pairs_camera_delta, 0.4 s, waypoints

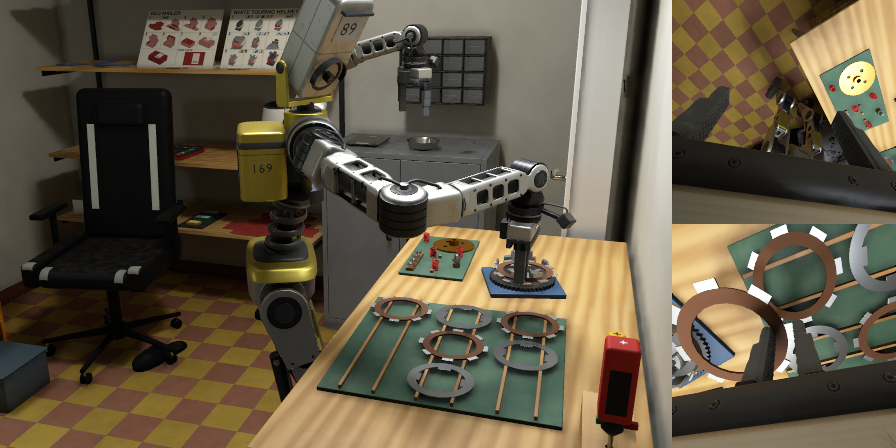R 376 104 1403, 1 95 30, -42 28 -86, 20. L 226 -333 2003, 1 95 30, 46 26 -85, 110. Base. Camera 640, -1 -95 -30

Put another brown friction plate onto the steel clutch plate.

R: position x=+58 y=-38 z=+145 rotation rx=-0.2 ry=-17.8 rz=-5.8 grip=-10 | L: position x=+0 y=+0 z=+0 | base forward=+0 left=+0 turn_left=+0.0
